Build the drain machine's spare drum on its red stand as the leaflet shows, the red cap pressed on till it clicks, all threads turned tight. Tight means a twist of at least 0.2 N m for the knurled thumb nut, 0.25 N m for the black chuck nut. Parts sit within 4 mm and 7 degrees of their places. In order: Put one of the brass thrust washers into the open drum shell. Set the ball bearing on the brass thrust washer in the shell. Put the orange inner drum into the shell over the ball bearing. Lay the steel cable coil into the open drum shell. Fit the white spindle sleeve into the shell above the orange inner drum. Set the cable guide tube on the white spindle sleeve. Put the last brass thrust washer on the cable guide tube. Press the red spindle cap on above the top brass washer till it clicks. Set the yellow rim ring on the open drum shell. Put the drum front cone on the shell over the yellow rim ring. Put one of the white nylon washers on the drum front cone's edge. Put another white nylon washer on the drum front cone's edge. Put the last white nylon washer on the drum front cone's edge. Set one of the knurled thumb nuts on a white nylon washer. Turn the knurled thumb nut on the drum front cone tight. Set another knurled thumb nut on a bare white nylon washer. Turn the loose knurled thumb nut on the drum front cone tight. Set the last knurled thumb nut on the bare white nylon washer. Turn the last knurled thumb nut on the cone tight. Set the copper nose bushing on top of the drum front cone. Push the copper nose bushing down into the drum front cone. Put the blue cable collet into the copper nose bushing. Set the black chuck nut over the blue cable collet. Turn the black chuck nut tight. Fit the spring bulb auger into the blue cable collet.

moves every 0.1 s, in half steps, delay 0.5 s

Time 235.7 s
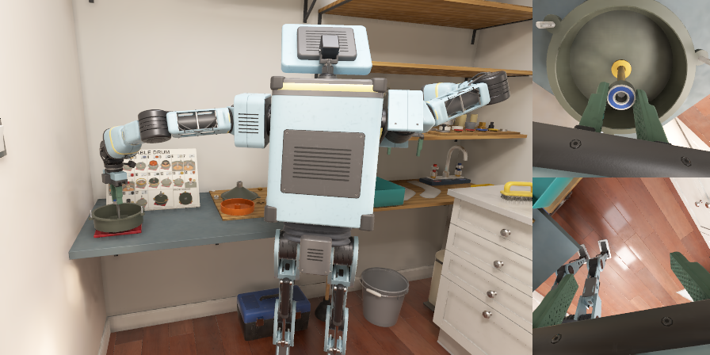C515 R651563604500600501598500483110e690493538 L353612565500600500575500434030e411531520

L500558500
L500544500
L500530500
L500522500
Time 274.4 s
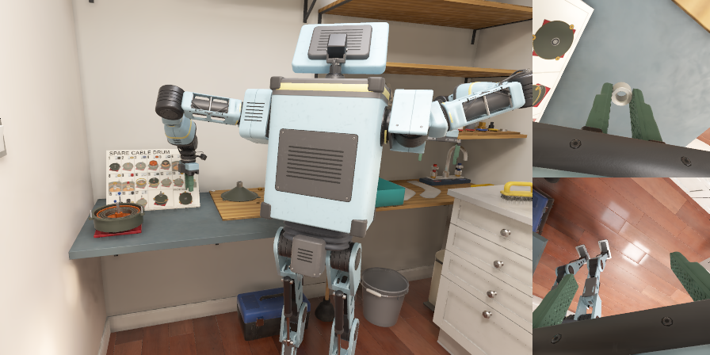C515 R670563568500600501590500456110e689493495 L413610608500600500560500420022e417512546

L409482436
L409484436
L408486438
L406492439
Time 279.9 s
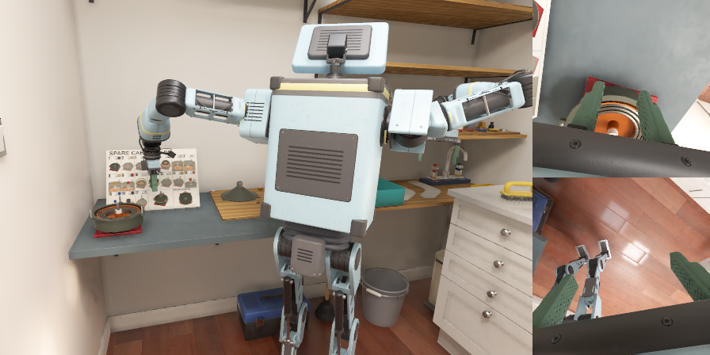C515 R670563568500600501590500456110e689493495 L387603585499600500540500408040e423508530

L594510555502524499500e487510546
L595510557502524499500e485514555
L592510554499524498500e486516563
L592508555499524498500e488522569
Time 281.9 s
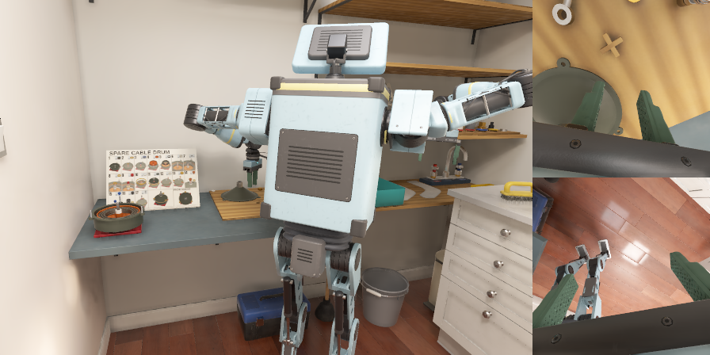C515 R670563568500600501590500456110e689493495 L488614646499600500454500411040e428529603

L520536511
L503524503
hold
L500502500
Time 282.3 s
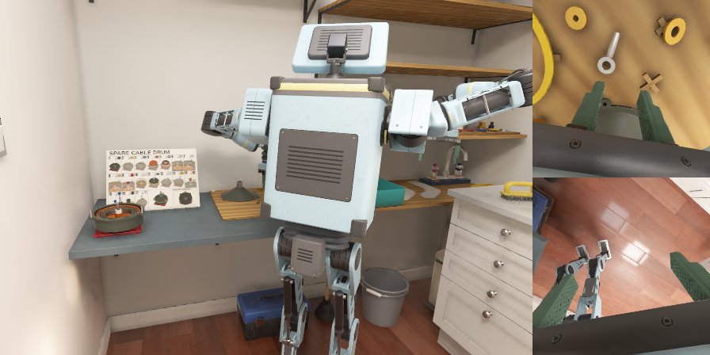C515 R670563568500600501590500456110e689493495 L507620657499600499444499417040e443537620

hold
hold
L501512502
L499524502
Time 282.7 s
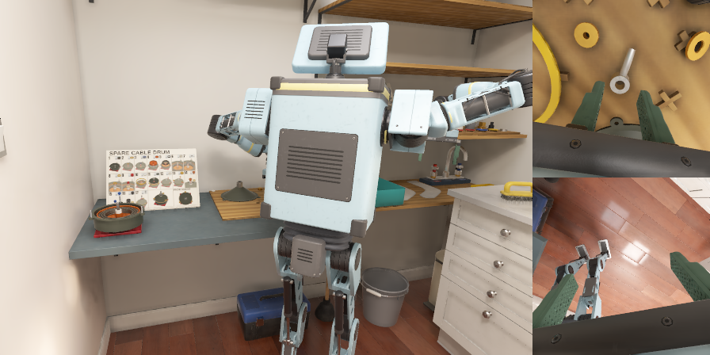C515 R670563568500600501590500456110e689493495 L510627659499600500443500418040e449541624

L501532502
L501532502
L500526500
L500516500
L500508500
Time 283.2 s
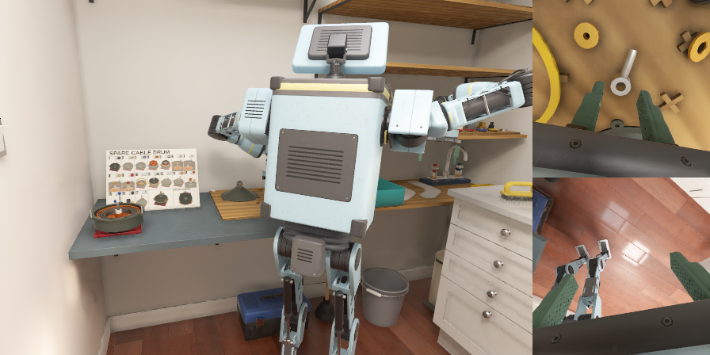C515 R670563568500600501590500456110e689493495 L511629659500600500443500418040e449542624

hold
hold
L499500498500502500472
hold
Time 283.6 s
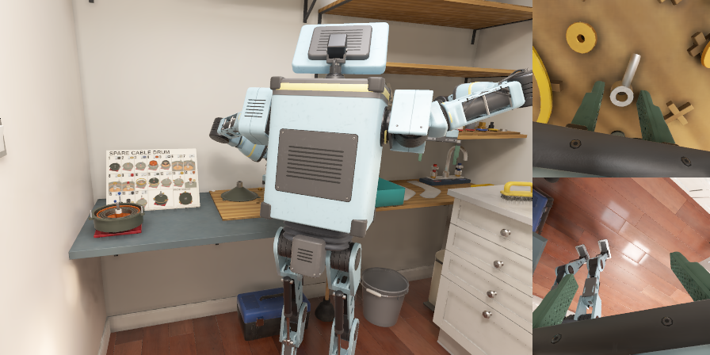C515 R670563568500600501590500456110e689493495 L511635659500600500443500418040e451545625

hold
hold
hold
hold
hold
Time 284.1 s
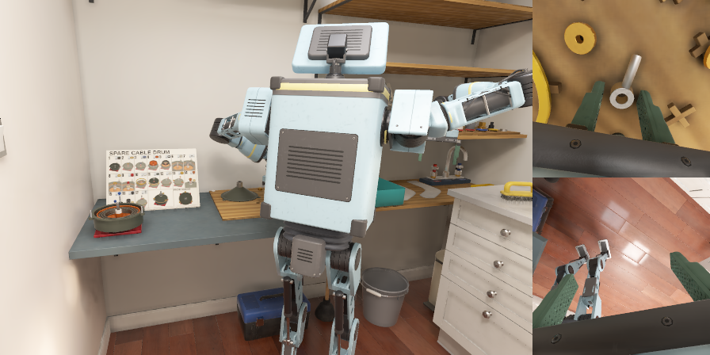C515 R670563568500600501590500456110e689493495 L511635659500600500442500418040e452545625

hold
L500482500
L498462499500498500500
L482442489500496500500
L461432476500494500500
L436438463499490498500
L418452452498486499500
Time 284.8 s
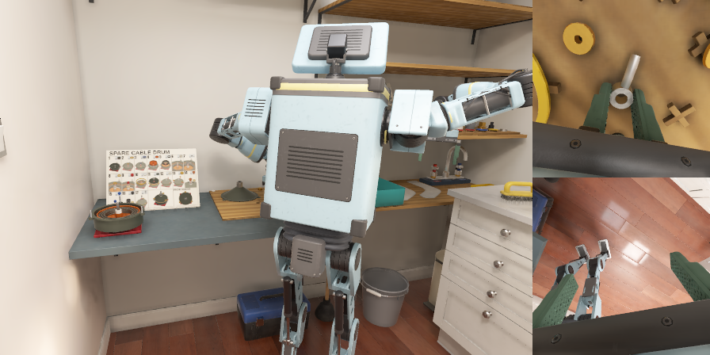C515 R670563568500600501590500456110e689493495 L511635659500600500442500418025e451545625

L410464444498484501500
L407472443500484500500
L407480443500482500500
L405484441498482501500
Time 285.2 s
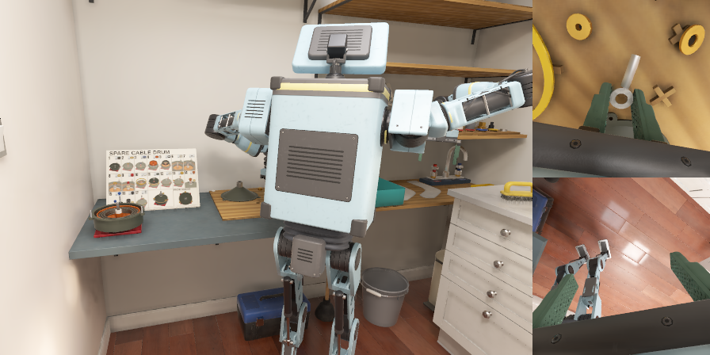C515 R670563568500600501590500456110e689493495 L506624657499600501444500417025e445540621

L405486443498482501500e454456403
L405486441500480500500
L407486443500480500500
L405486443498480501500
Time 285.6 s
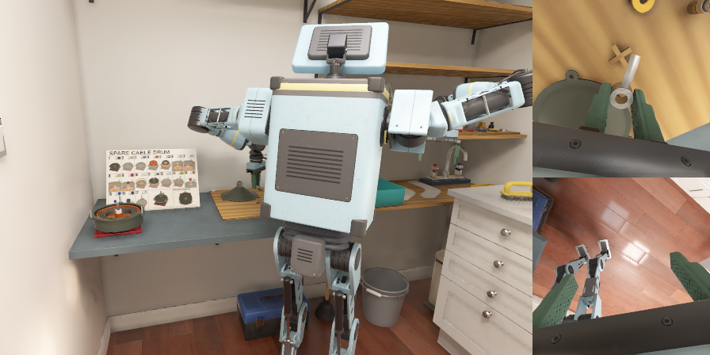C515 R670563568500600501590500456110e689493495 L488616645500600500454500411025e429530605

L405486443500480500500
L405486443500478500500e496462405
L405488441500478500500e502468410
L405488443500480500500e506470419
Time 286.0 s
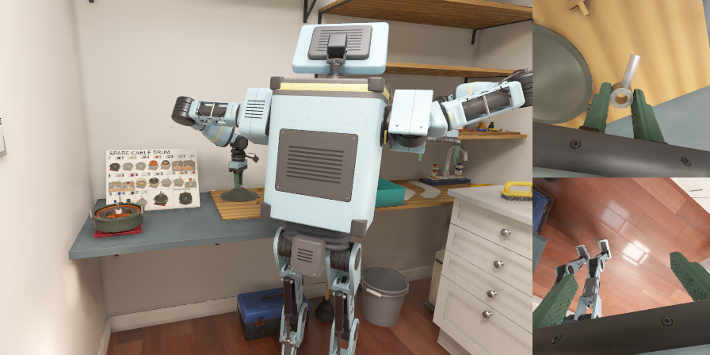C515 R670563568500600501590500456110e689493495 L467612633500600500467500406025e419521584

L403486444500478500500e510470424
L403486444498478501500e512476431
L405486443499480502500e514482437
L405488443501480502500e515488441
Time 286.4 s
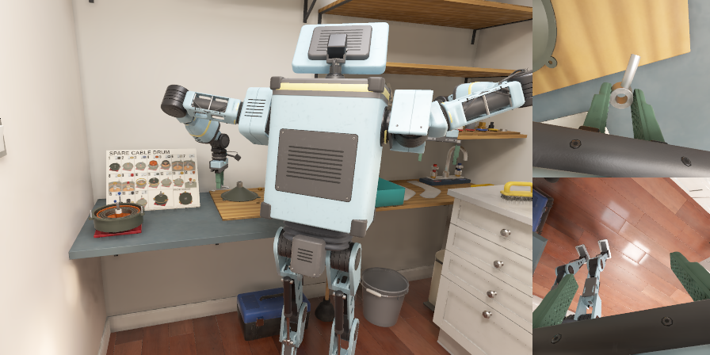C515 R670563568500600501590500456110e689493495 L446609620500600500482500402025e417511564

L405488443500480500500e515494447
L403488442500480500500
L403486442500480500500
L405486443500480500500
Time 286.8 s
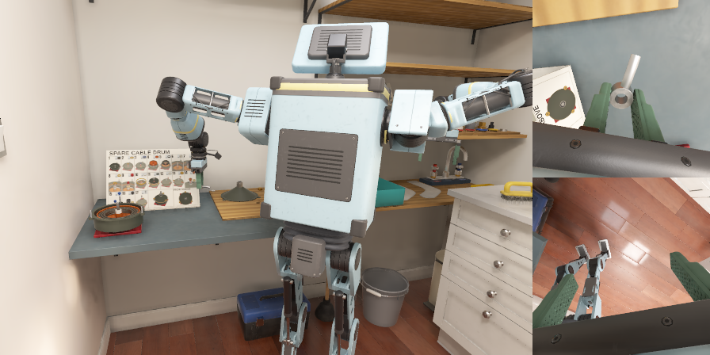C515 R670563568500600501590500456110e689493495 L425606608500600500498500400025e419505547

L403486444499480502500
L403488442499482502500
L403490442500482500500
L403492444500482500500
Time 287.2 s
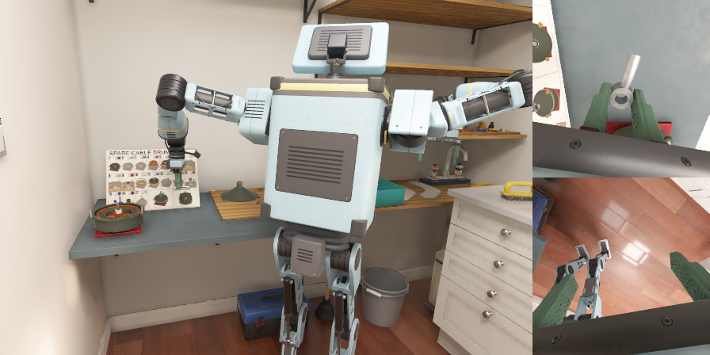C515 R670563568500600501590500456110e689493495 L404604595500600500513500401025e422504535

L403500444499484502500
L406508445499486502500
L418520452499490502500
L436532463499492502500
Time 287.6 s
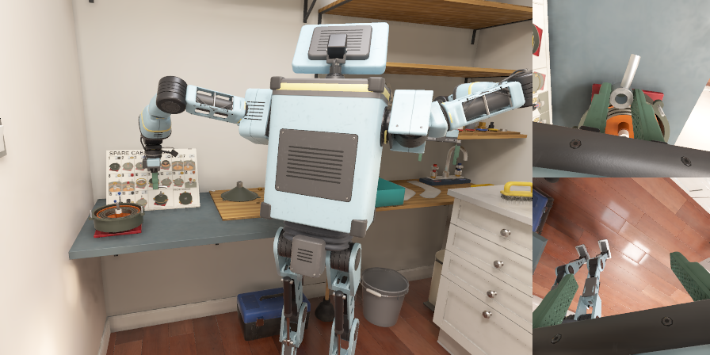C515 R670563568500600501590500456110e689493495 L384601583500600500527500404025e423506530

L462536478
L483530493
L496518499
hold
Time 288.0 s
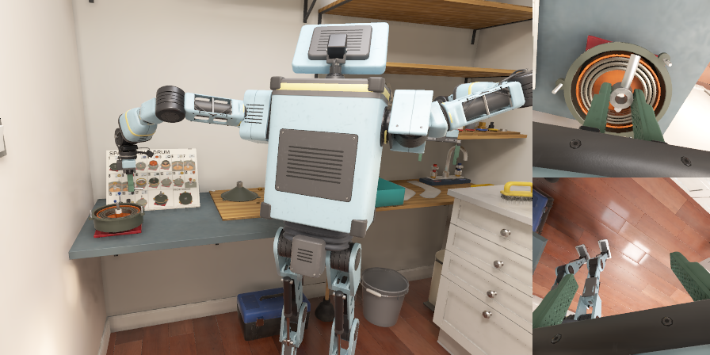C515 R670563568500600501590500456110e689493495 L363601571500600500539500408025e421514531

hold
hold
hold
L499504502
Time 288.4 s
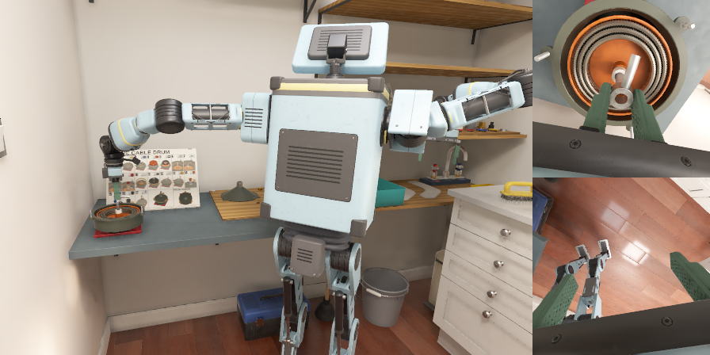C515 R670563568500600501590500456110e689493495 L354608565500600500542500409025e419524535

L499508502502502499500
L499510502
L500510500500502500500
L500510500
L500510500
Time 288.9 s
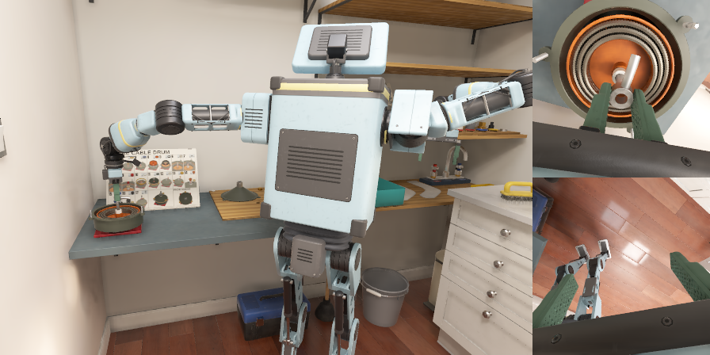C515 R670563568500600501590500456110e689493495 L354609565499600500542500409025e419524535

L500510500
L500510500
L500510500
L500510500
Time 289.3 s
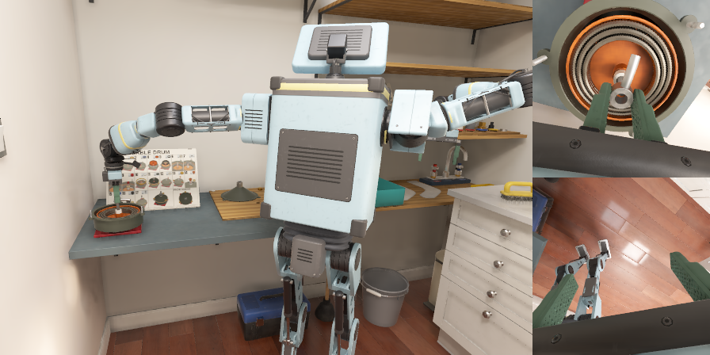C515 R670563568500600501590500456110e689493495 L353611565500600500541500409025e419526536

L500510500
L501510502
L501510502
L500510500
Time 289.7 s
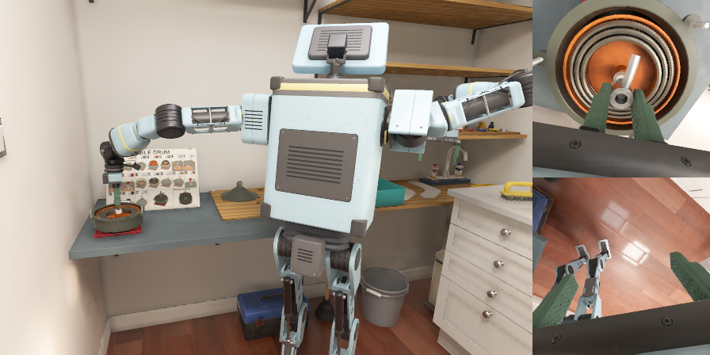C515 R670563568500600501590500456110e689493495 L353613565499600500541500409025e419528537

L498510501
L498510501
L501510502
L501510502
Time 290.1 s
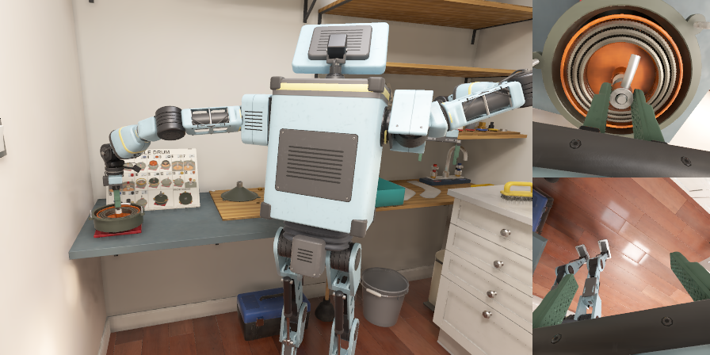C515 R670563568500600501590500456110e689493495 L354615565499600500541500409025e419529537

hold
L498502501
hold
hold
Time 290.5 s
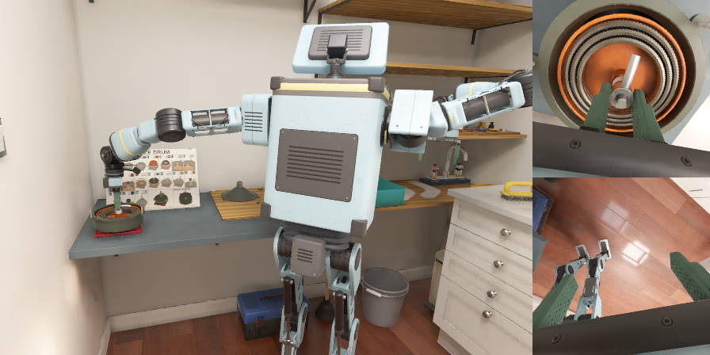C515 R670563568500600501590500456110e689493495 L353617565500600500541500409025e419531538

L500502500500500500511
hold
L500500500
hold
L500498500
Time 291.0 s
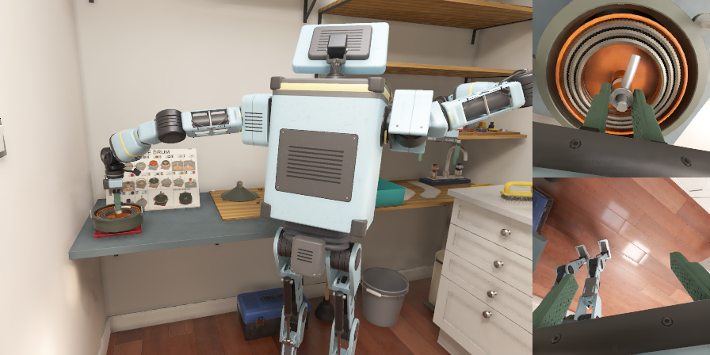C515 R670563568500600501590500456110e689493495 L353619565500600500541500409025e419532538

L500484500
L502466499500500500510
L514446504
L529434514500498500500e506434473
